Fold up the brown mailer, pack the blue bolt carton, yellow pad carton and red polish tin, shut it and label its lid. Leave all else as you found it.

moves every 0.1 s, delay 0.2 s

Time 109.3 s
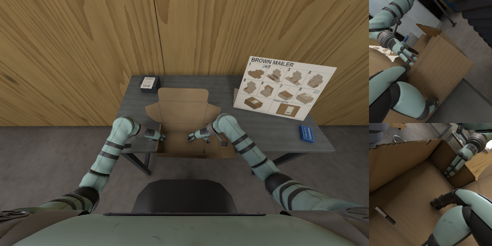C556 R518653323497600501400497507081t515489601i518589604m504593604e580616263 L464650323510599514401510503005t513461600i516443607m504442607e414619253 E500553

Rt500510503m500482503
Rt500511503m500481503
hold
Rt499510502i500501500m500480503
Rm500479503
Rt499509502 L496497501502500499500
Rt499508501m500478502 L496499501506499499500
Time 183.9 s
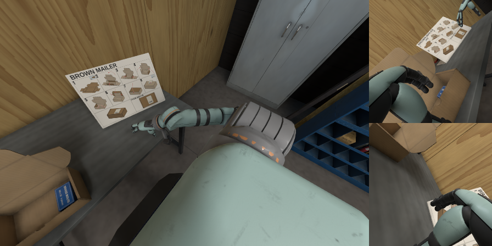C555 R461627324475596510403475504081t513490603i517589604m503589605e567603322 L401622216492591541518542411059t513497604i518425605m504425605e468615149 E448553

R536495508495496506500e520514450
R536494508497497507500e517509454
R535493508499498507500e514504459
R532493507501499507500e511501465
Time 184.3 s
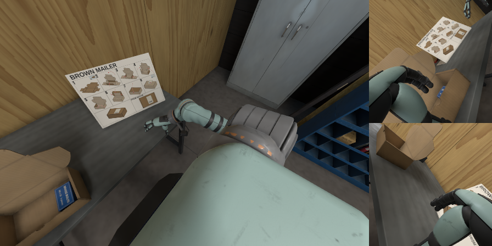C555 R476625327469595498405469500081t513490603i517589604m503589605e576609300 L401622216492591541518542411059t513497604i518425605m504425605e468615149 E448553

R527494505502499506500e509500471
R521494504502500505500e506499478
R514495503501500503500e504499486
R506498501501500501500
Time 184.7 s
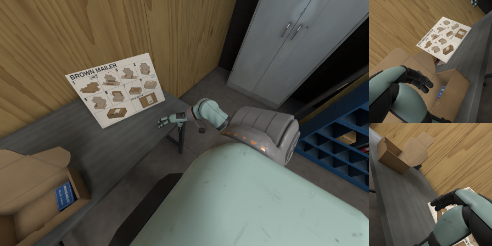C555 R489623330460591498409460498081t513490603i517589604m503589605e580609286 L400622217492591541518542411059t513497604i518425605m504425605e468615149 E448553

R501499500
hold
hold
hold
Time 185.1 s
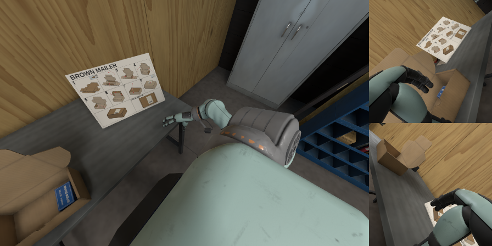C555 R492622330458591499409458498081t513490603i517589604m503589605e581609284 L401622217492591541518542411059t513497604i518425605m504425605e468615149 E448553

hold
B500499500
B500493500
R500499501 B500485500
B499477500
B499469500
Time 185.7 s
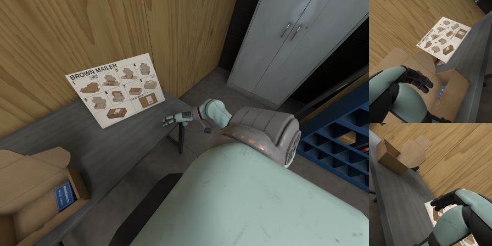C555 R492622331458591500409458498081t513490603i517589604m503589605e583609287 L401623217492591542518542411059t513497604i518425605m504425605e469616152 E448553

B499461500
B498454500
B498447501
B498442501
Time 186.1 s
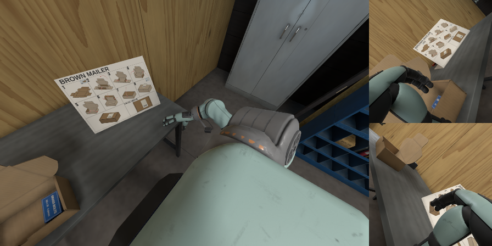C555 R492622331458591499409458498081t513490603i517589604m503589605e583609287 L401622217492591541518542411059t513497604i518425605m504425605e470615152 E448553

B498438500
B498435500
B498433500
B498431500
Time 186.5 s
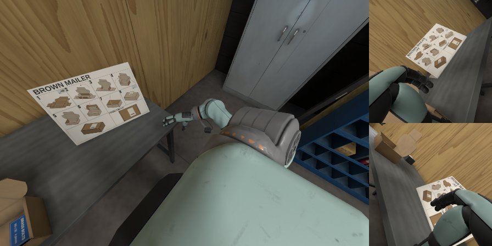C555 R492622331458591499409458498081t513490603i517589604m503589605e583609288 L401622217492591541518542411059t513497604i518425605m504425605e470615153 E448553

B498431501
B498432501
B498435500
B498438500
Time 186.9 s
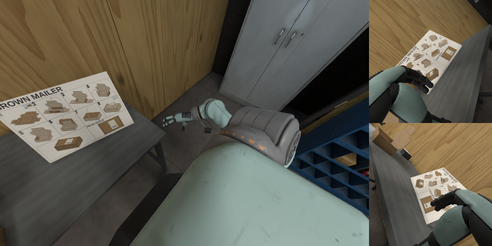C555 R492622331458591499409458498081t513490603i517589604m503589605e583609287 L400622217492591541518542411059t513497604i518425605m504425605e470615152 E448553

B498442500
B498447500
B499454500
B499461501
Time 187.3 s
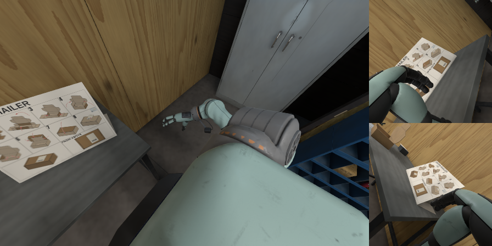C555 R492622330458591499409458498081t513490603i517589604m503589605e582609286 L400622216492591541518542411059t513497604i518425605m504425605e469615151 E448553

B499468501
B499476500
B499484500
hold
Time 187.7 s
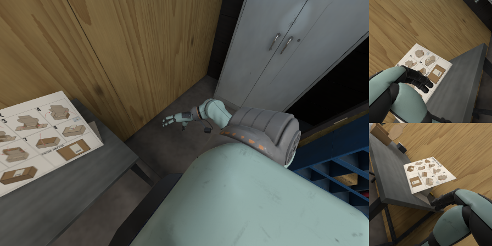C555 R492622330458591499409458498081t513490603i517589604m503589605e581609284 L400622216492591541518542411059t513497604i518425605m504425605e468615149 E448553

B500497502
B501494508
B501488515
B501483521
